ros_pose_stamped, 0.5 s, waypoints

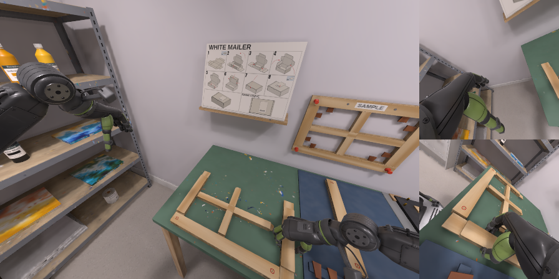R 329 -255 21, 0 0 -100, 45 89 0, 35, tips 15 20 124, 24 69 125, 6 71 125, -10 43 56, -22 41 51. L 502 330 338, 1 0 -100, -100 0 -1, 96, tips 15 12 123, 21 -106 124, 4 -106 125, -13 -107 122, -28 -104 102. Base. Camera 110 4 590, 84 4 -54, 5 -100 0
right_pose: {position: {x: 0.3291, y: -0.2555, z: 0.0205}, orientation: {x: 0.232, y: 0.973, z: 0.001, w: 0.001}}
right_gripper: {position: 0.0346}
right_thumb: {thumb_x: 0.0146, thumb_y: 0.0204, thumb_z: 0.1242}
right_index: {index_x: 0.0235, index_y: 0.0695, index_z: 0.1252}
right_middle: {middle_x: 0.0063, middle_y: 0.0706, middle_z: 0.1247}
right_ring: {ring_x: -0.0101, ring_y: 0.0429, ring_z: 0.0558}
right_little: {little_x: -0.0219, little_y: 0.0414, little_z: 0.0512}
left_pose: {position: {x: 0.5018, y: 0.3296, z: 0.3378}, orientation: {x: -0.706, y: 0.708, z: -0.003, w: 0.004}}
left_gripper: {position: 0.0960}
left_thumb: {thumb_x: 0.0150, thumb_y: 0.0120, thumb_z: 0.1231}
left_index: {index_x: 0.0211, index_y: -0.1056, index_z: 0.1242}
left_middle: {middle_x: 0.0040, middle_y: -0.1062, middle_z: 0.1253}
left_ring: {ring_x: -0.0125, ring_y: -0.1069, ring_z: 0.1215}
left_little: {little_x: -0.0281, little_y: -0.1044, little_z: 0.1022}
base: {forward: 0.0000, left: 0.0000, turn_left: 0.000}

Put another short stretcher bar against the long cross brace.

right_pose: {position: {x: 0.3402, y: -0.2350, z: 0.0205}, orientation: {x: 0.235, y: 0.972, z: 0.000, w: 0.002}}
right_gripper: {position: 0.0200}
right_thumb: {thumb_x: 0.0167, thumb_y: 0.0437, thumb_z: 0.1183}
right_index: {index_x: 0.0229, index_y: 0.0581, index_z: 0.1225}
right_middle: {middle_x: 0.0055, middle_y: 0.0613, middle_z: 0.1222}
right_ring: {ring_x: -0.0102, ring_y: 0.0432, ring_z: 0.0556}
right_little: {little_x: -0.0215, little_y: 0.0414, little_z: 0.0513}
left_pose: {position: {x: 0.5018, y: 0.3295, z: 0.3378}, orientation: {x: -0.707, y: 0.707, z: 0.000, w: -0.001}}
